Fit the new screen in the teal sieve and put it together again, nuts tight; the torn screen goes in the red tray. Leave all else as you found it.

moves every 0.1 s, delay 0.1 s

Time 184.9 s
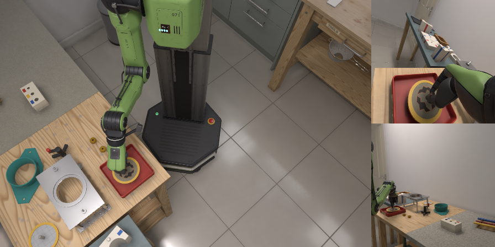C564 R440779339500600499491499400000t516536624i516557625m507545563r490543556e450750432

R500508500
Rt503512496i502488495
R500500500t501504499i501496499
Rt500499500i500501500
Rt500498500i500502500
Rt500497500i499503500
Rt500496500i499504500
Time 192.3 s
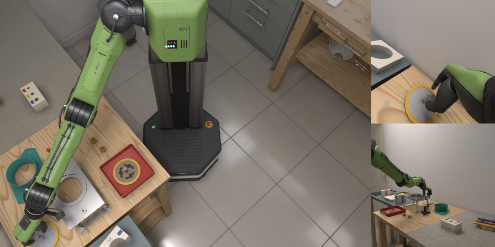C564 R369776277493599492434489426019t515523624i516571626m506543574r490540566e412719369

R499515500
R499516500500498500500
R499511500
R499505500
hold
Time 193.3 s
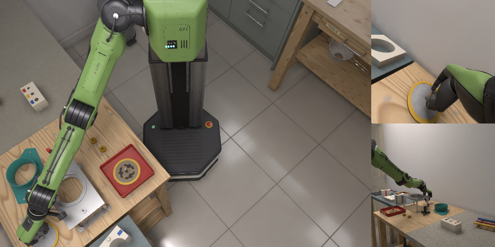C564 R369782277493599492436489424013t515527624i515566626m506543574r490540566e413717366

Rt500504500i501493500
Rt500504500i501493500
Rt500504500i501493500
Rt500504500i501493499
Rt500504500i501493499
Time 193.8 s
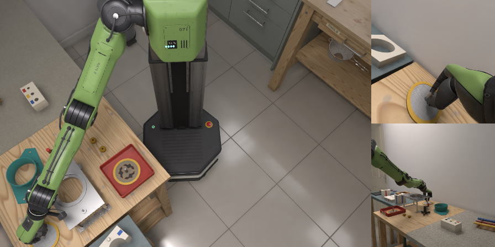C564 R369782277493599492436489424003t515532624i516557626m506543574r490540566e413717367

Rt501504499i501494498
Rt501510497i502488496m500500498r500500498
Rt502516494i503483493m500500497r500500497
Rt502518494i503483493m500500497
Rt502518494i503481493m500500497r500500497
Rm500500497r500500497
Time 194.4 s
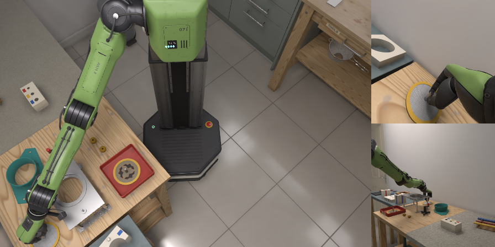C564 R369783277493599492436489424001t515533624i518554626m506543571r490540563e413717367

Rm500500497
Rm500500497r500501497
R500497500
R501484501500502500500i503482492m500500497r500501497
R502468503500504500500
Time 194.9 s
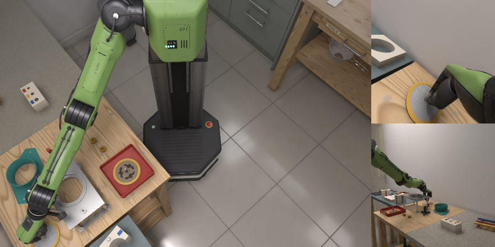C564 R369782277493599492436489424001t515533624i516554626m506544567r490541559e413717367

R505455507500506500500m500500497r500501498
R509449511500507500500t505518494m500501498
R511446513500507500500t509518494r500501499
R511448513500507500500t511517494i495484492m500501499
R509455511501506500500t512516495i495483492
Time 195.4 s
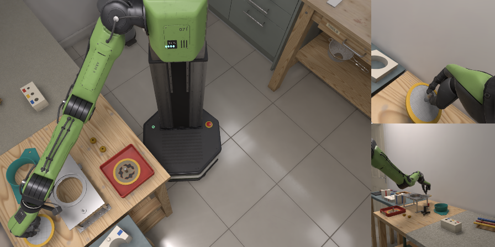C564 R372760281492599492428488431000t510536623i525550625m506544563r490542556e409722375

R507464508501504500500t513516495
R505479504t514517494i500483492
hold
Rt505518494i503484494
Rt496512496i502491496
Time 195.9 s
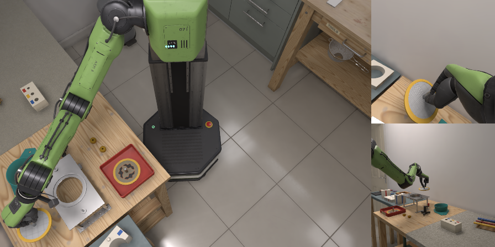C564 R375745285491599493425488435000t523534624i516552625m506545563r490543556e406721376

R500500500t492504499i501495498
Rt492506499i500492497
Rt492499502i499502501m500499512r500497510
Rt493501501
Rt494503501
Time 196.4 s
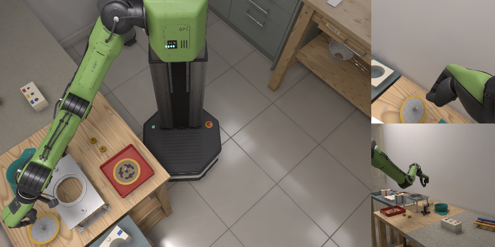C564 R375745285491599493425489435000t521539624i517549625m506544565r490542558e406721376

Rt498505500
Rt500507498i501493498m500500499 B499500499
Rt500507497i501492497m500500497r500500497 B494500489
Rt500504498i501494498 B500500500
Rm500500497r500500497
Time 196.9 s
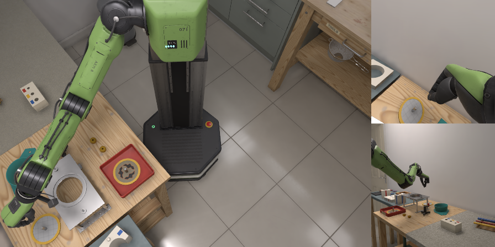C564 R373745287491599493424489436000t516541625i517552625m506544573r490540565e406721377

Ri501495499m500500497r500501498
Rm500500497
Rt500504498r500501499
Rr500501499
hold
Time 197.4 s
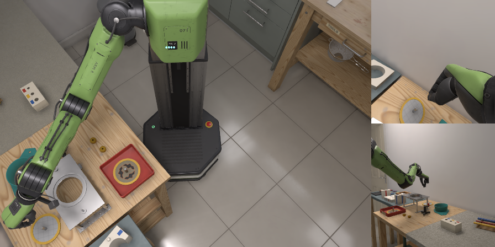C564 R375745285491599493425489435000t516540624i517551626m506544569r490541561e406721376

Ri501496499
hold
Rt499504499
Ri500497499
hold
